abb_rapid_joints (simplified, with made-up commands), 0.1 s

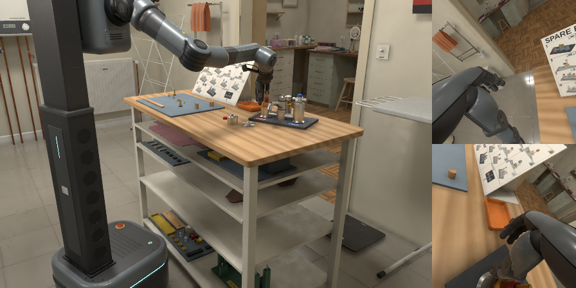R joints 8 55 -5 85 77 -61 -39, 551 -461 928, -2 0 -100, 83 56 -2, 50, tips 17 14 124, 27 80 125, 6 80 124, -13 40 67. L joints 44 48 -19 105 39 -98 45, 643 268 1217, 0 0 -100, -98 -19 0, 96, tips 17 13 122, 29 -106 123, 6 -107 125, -18 -107 121. Torso joints 779. Base. Camera -808 -1313 1288, 73 60 -34, 63 -78 -1
T_ROB_R: MoveAbsJ [8.1,54.8,-4.9,84.6,77.1,-61.3,-38.8], v10, fine, tool0;
T_ROB_R: g_MoveTo 50.0;
T_ROB_R: Set_thumb [16.9,13.5,123.6];
T_ROB_R: Set_index [26.6,80.1,124.7];
T_ROB_R: Set_middle [5.6,80.0,124.3];
T_ROB_R: Set_ring [-13.1,40.2,66.9];
T_ROB_L: MoveAbsJ [44.3,47.5,-19.2,105.2,38.7,-97.8,44.6], v10, fine, tool0;
T_ROB_L: g_MoveTo 96.0;
T_ROB_L: Set_thumb [16.9,12.6,122.0];
T_ROB_L: Set_index [29.1,-106.0,123.5];
T_ROB_L: Set_middle [5.6,-106.9,124.6];
T_ROB_L: Set_ring [-18.0,-107.0,121.0];
Set_torso [779.2];
Set_base [0.0,0.0,0.0];

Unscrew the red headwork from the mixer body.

T_ROB_R: MoveAbsJ [4.2,56.2,-2.0,86.3,79.0,-61.4,-40.3], v200, fine, tool0;
T_ROB_R: g_MoveTo 50.2;
T_ROB_R: Set_thumb [16.5,13.5,123.5];
T_ROB_R: Set_index [26.6,79.5,124.7];
T_ROB_R: Set_middle [5.6,79.4,124.8];
T_ROB_R: Set_ring [-13.1,39.5,66.9];
T_ROB_L: MoveAbsJ [44.2,47.6,-19.1,105.6,38.7,-98.0,44.7], v20, fine, tool0;
